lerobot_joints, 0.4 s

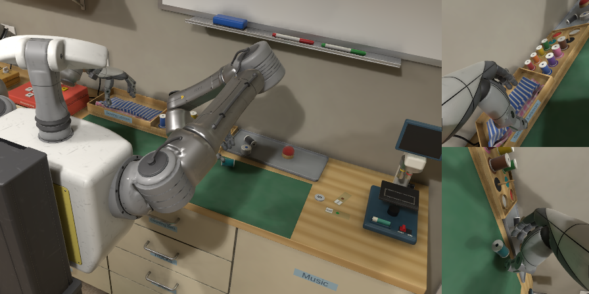R joints 109 37 -114 111 -128 86 -95, 601 -163 58, 18 -63 -76, 98 16 10, 53, tips 13 16 134, 25 85 135, 7 85 135, -11 86 131. L joints 105 81 -124 119 49 -19 62, 656 288 118, 12 -6 -99, -88 46 -14, 77, tips 11 -4 134, 25 -97 135, 6 -98 135, -12 -98 131. Torso joints 605. Base. Camera -465 -562 851, 77 30 -56, 40 -91 7
{"right_j1.pos": 109.1, "right_j2.pos": 36.7, "right_j3.pos": -113.7, "right_j4.pos": 111.4, "right_j5.pos": -127.5, "right_j6.pos": 85.8, "right_j7.pos": -95.4, "right_grip.pos": 51, "right_thumb_x.pos": 12.9, "right_thumb_y.pos": 15.9, "right_thumb_z.pos": 134.0, "right_index_x.pos": 25.2, "right_index_y.pos": 85.0, "right_index_z.pos": 135.1, "right_middle_x.pos": 6.8, "right_middle_y.pos": 85.5, "right_middle_z.pos": 135.2, "right_ring_x.pos": -11.2, "right_ring_y.pos": 86.3, "right_ring_z.pos": 130.9, "left_j1.pos": 105.2, "left_j2.pos": 81.1, "left_j3.pos": -124.0, "left_j4.pos": 118.6, "left_j5.pos": 48.7, "left_j6.pos": -18.6, "left_j7.pos": 62.2, "left_grip.pos": 74, "left_thumb_x.pos": 11.0, "left_thumb_y.pos": -4.4, "left_thumb_z.pos": 134.1, "left_index_x.pos": 24.9, "left_index_y.pos": -97.3, "left_index_z.pos": 135.2, "left_middle_x.pos": 6.4, "left_middle_y.pos": -97.8, "left_middle_z.pos": 135.3, "left_ring_x.pos": -11.5, "left_ring_y.pos": -98.2, "left_ring_z.pos": 131.3, "t1.pos": 604.6, "forward.pos": 0.0, "left.pos": 0.0, "turn_left.pos": 0.0}

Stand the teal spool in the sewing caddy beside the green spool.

{"right_j1.pos": 109.3, "right_j2.pos": 35.9, "right_j3.pos": -116.2, "right_j4.pos": 113.5, "right_j5.pos": -131.8, "right_j6.pos": 82.6, "right_j7.pos": -100.5, "right_grip.pos": 51, "right_thumb_x.pos": 12.6, "right_thumb_y.pos": 15.5, "right_thumb_z.pos": 134.0, "right_index_x.pos": 25.1, "right_index_y.pos": 84.8, "right_index_z.pos": 135.1, "right_middle_x.pos": 6.8, "right_middle_y.pos": 85.5, "right_middle_z.pos": 135.1, "right_ring_x.pos": -11.2, "right_ring_y.pos": 86.4, "right_ring_z.pos": 130.9, "left_j1.pos": 105.2, "left_j2.pos": 81.1, "left_j3.pos": -124.0, "left_j4.pos": 118.6, "left_j5.pos": 48.7, "left_j6.pos": -18.6, "left_j7.pos": 62.3, "left_grip.pos": 74, "left_thumb_x.pos": 10.9, "left_thumb_y.pos": -5.0, "left_thumb_z.pos": 133.3, "left_index_x.pos": 24.8, "left_index_y.pos": -96.9, "left_index_z.pos": 135.1, "left_middle_x.pos": 6.4, "left_middle_y.pos": -97.9, "left_middle_z.pos": 135.3, "left_ring_x.pos": -11.5, "left_ring_y.pos": -98.4, "left_ring_z.pos": 131.3, "t1.pos": 604.6, "forward.pos": 0.1, "left.pos": -0.2, "turn_left.pos": 0.0}
